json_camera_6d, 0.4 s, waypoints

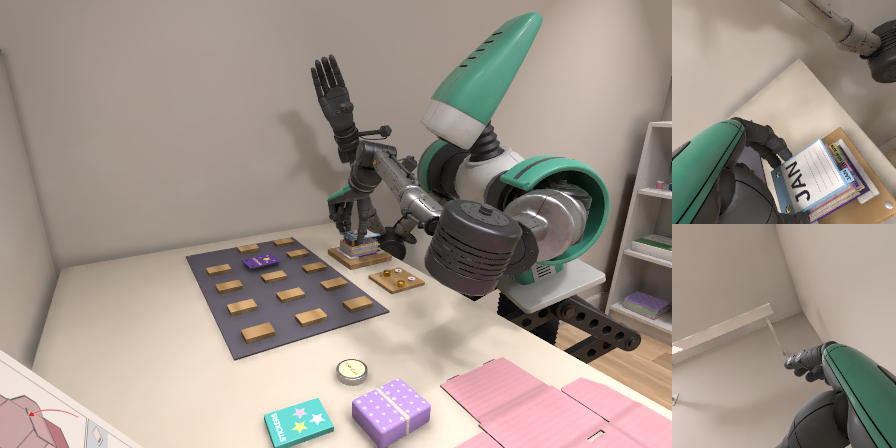R 1 -317 887, -15 -9 -98, -26 -96 13, 96, tips 15 -12 123, 21 106 124, 4 106 125, -13 107 122, -28 104 102. L 39 20 916, -1 95 32, 48 28 -83, 53, tips 15 -13 125, 24 -80 125, 6 -81 126, -10 -41 61, -22 -40 55. Base. Camera 362, -1 -95 -31
{"right": {"position": [0.001, -0.317, 0.887], "rotation": [0.952, -0.279, -0.123, -0.263, -0.956, 0.129], "gripper": 0.096, "thumb": [0.015, -0.012, 0.123], "index": [0.021, 0.106, 0.124], "middle": [0.004, 0.106, 0.125], "ring": [-0.013, 0.107, 0.122], "little": [-0.028, 0.104, 0.102]}, "left": {"position": [0.039, 0.020, 0.916], "rotation": [0.878, -0.141, 0.458, 0.479, 0.285, -0.831], "gripper": 0.053, "thumb": [0.015, -0.013, 0.125], "index": [0.024, -0.080, 0.125], "middle": [0.006, -0.081, 0.126], "ring": [-0.010, -0.041, 0.061], "little": [-0.022, -0.040, 0.055]}, "base": [0.000, 0.000, 0.000]}

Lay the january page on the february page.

{"right": {"position": [0.001, -0.318, 0.887], "rotation": [0.953, -0.275, -0.129, -0.260, -0.958, 0.121], "gripper": 0.096, "thumb": [0.015, -0.012, 0.123], "index": [0.021, 0.106, 0.124], "middle": [0.004, 0.106, 0.125], "ring": [-0.013, 0.107, 0.122], "little": [-0.028, 0.104, 0.102]}, "left": {"position": [0.039, 0.032, 0.920], "rotation": [0.878, -0.141, 0.457, 0.478, 0.285, -0.831], "gripper": 0.039, "thumb": [0.016, -0.017, 0.125], "index": [0.023, -0.078, 0.125], "middle": [0.006, -0.081, 0.125], "ring": [-0.010, -0.040, 0.062], "little": [-0.021, -0.040, 0.055]}, "base": [0.000, 0.000, 0.000]}
